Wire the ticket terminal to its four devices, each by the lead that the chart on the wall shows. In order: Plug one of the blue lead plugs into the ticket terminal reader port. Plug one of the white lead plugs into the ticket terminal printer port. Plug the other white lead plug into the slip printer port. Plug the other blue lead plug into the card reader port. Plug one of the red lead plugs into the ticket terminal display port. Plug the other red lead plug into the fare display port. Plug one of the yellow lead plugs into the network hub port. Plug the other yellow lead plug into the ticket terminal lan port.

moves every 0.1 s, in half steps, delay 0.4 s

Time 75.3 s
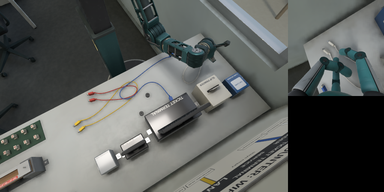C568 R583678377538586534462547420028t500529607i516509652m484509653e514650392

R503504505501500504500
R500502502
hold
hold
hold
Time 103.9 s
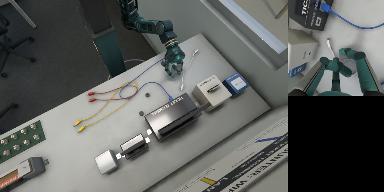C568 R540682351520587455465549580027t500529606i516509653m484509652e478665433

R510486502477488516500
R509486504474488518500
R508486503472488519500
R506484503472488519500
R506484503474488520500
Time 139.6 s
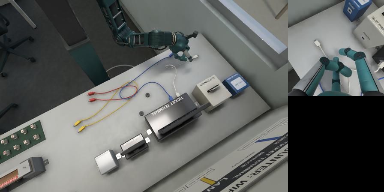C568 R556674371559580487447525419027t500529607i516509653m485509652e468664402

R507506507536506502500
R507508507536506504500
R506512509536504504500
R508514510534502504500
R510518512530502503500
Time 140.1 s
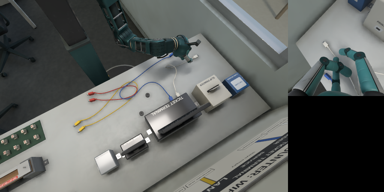C568 R557675374557582511441549436026t500529607i516509653m485509652e471663399

R512520514524500502500
R510524514514500500500
R510526510
R507520507
hold
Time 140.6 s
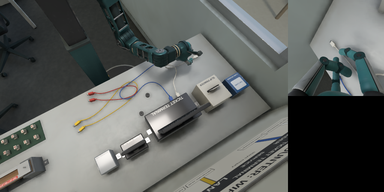C568 R559679378554577534437564455027t500529607i516509653m485509652e473662396

R500502502
hold
hold
hold
R511508506499500506500
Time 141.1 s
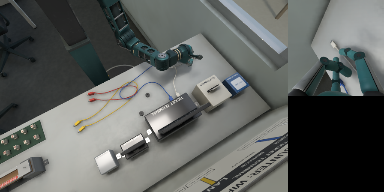C568 R561684380554575537437566458027t500529607i516509653m485509652e472662397

R523516510498500512500
R526520513499500516500
R524520514498500520500
R520518514499500518500
R516518511498500512500
R511518508499500506500
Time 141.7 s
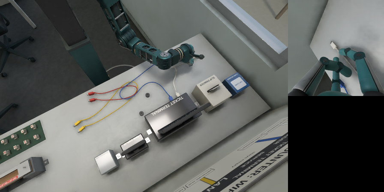C568 R564686381550579536434562457027t500529607i516509653m485509652e476661396

R505516505
R504512503
R502510500
hold
R500506502i504502502
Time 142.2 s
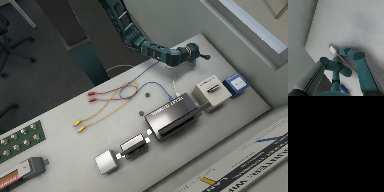C568 R568691384540584536427553457026t500529607i516509653m485509652e480660395

Ri506504503
Ri509505503m499501500
Ri505503503m509495499
Ri489493497m514492493
Ri486492494m515492493
Rm512493492
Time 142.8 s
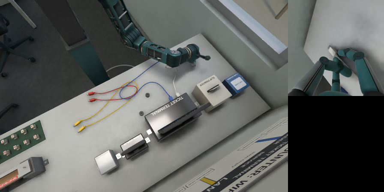C568 R569692384540584535427553456025t500529607i513508651m485509652e480660395

Rm515491489
hold
Rt500500498
Rt500500497
hold
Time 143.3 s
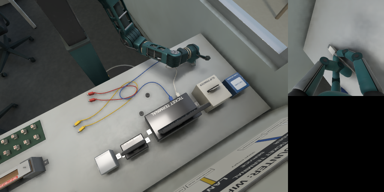C568 R569693384540584536427553456016t500529607i510506651m493504650e480660395

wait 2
R500494500
R500486500
R500476500
R500474500
R500484500
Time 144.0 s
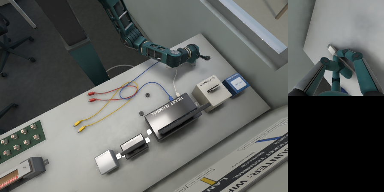C568 R569693384540584536427553457016t500529604i510506651m493504650e480660395

R500494500
hold
hold
R500486500
R500470500498500498500
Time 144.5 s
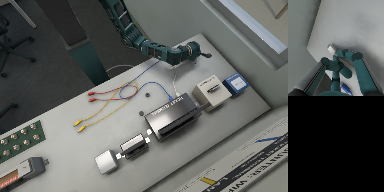C568 R569688384540584536427553457016t500529604i510506651m493504650e480660395

R498462498494502489500
R496462497493506482500
R494466497494512479500
R492472497496516475500
R491476494499520473500
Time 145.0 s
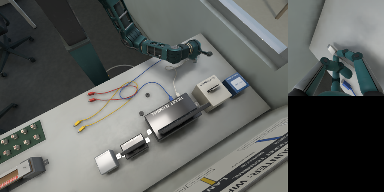C568 R569683384543584534429554456016t500529604i510506651m493504650e480660395

R491480492501524474500
R492486490505526474500
R492490490506526477500
R492490490506526479500
R494492491505528481500
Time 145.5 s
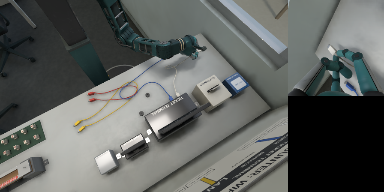C568 R567675382565572522436569465016t500529604i510506651m493504649e469664403

R494494491505530481500
R492494490505530483500
R492496488507530485500
R492498488506532487500
R492500486508532489500
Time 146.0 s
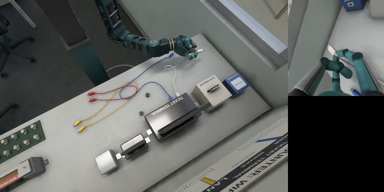C568 R566672379582557507444582485016t500529604i510506651m493504649e457665412

R492500486508534489500
R493500484507534493500
R493502484509534497500
R495502483509534497500
R493504481508534499500
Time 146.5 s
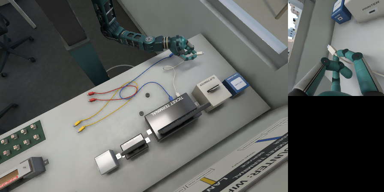C568 R564671375587547485453588506015t500529604i510506651m493504649e448665417

R493506481510534502500
R495506481509534504500
R498508479511534506500
R498510479511532506500
R498512479513532508500
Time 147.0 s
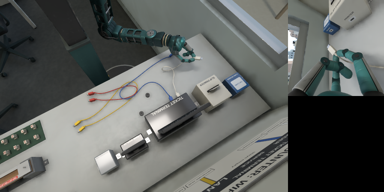C568 R562672369579548462459587527015t500529604i510506651m493504649e446665416

R498514477514530511500
R500516476514530513500
R503518474514528515500
R505522472514524515500
R505526470510520514500
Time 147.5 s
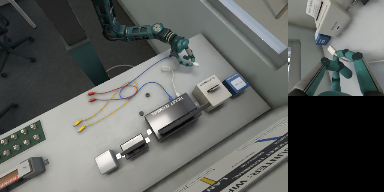C568 R561675363562558447465580548015t500529604i510506651m494504649e454665414

R507524473506514511500t500500501
R508520479503508509500t500500502
R506512487t500500502
R503504494500502502500t500500502
R500500498
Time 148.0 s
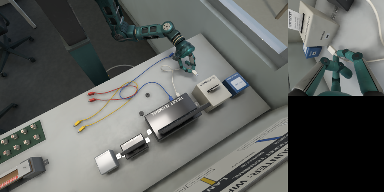C568 R561682356542570443467571563015t500529604i510506651m494504649e467665411

Rt500500498
hold
hold
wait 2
R506508489504500503500
R512512478508500503500
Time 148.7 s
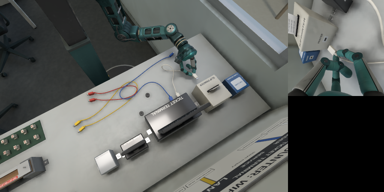C568 R562684354540571442467570563015t500529604i510506651m494504649e469664411

R515510474509500504500
R514506476508500503500
R511504484504500503500
R506502489
R503500494
R503498496
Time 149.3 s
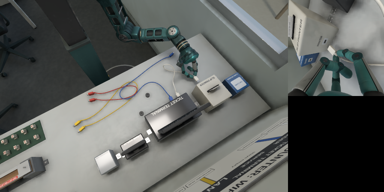C568 R564686349538575446465565567015t500529604i510506651m494504649e474663409

hold
hold
hold
R500500498500502502500
R503498496497502504500
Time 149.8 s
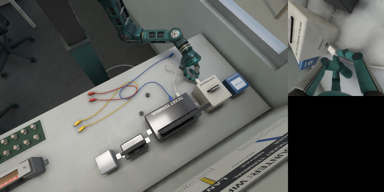C568 R566686347537576447465565568015t500529604i510506651m494504649e475663408

R505498495
R503500494
R503500494
R503500492
R503500492
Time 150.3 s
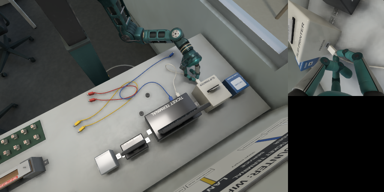C568 R566686346535576446464565567015t500529604i510506651m494503649e477662408

R503498492
R503498492
hold
R501498492t500500502
Ri489494494
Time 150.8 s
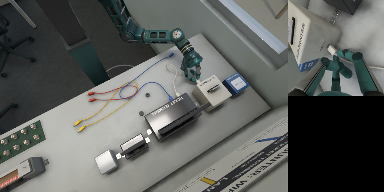C568 R567686346535576446464565567014t500529604i510506651m495503648e477662407

Rt500500502m510494494
R500500490i489493494m509494494
Rt500500498i489493494
Ri489493494
R500502490
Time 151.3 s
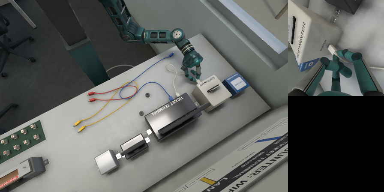C568 R567686346536576446464565567011t500529606i508505650m497501646e478662407

R502504490
R502506490
R502504488
R504504489
Rt500500502
hold
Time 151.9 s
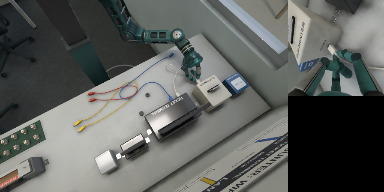C568 R568687346536576446464565567010t500529604i507504651m498501646e478662407

hold
Rt500500499
R500502498500500500500t500500498
hold
hold
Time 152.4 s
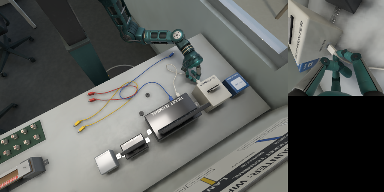C568 R568687345536576446464565567010t500529606i508504651m498501645e478662407

hold
Rt500500501
Rt500500502i498499499m500500503
Rt500500502i508505501m486508507
Rm484509508
